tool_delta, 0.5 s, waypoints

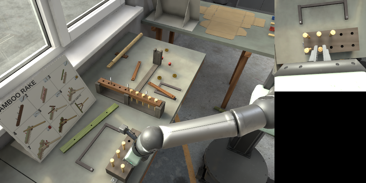R -35 782 400, -37 91 20, 48 0 88, 14. Camera 878, 0 72 69, 100 0 0

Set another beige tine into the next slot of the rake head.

R530505444500500500486
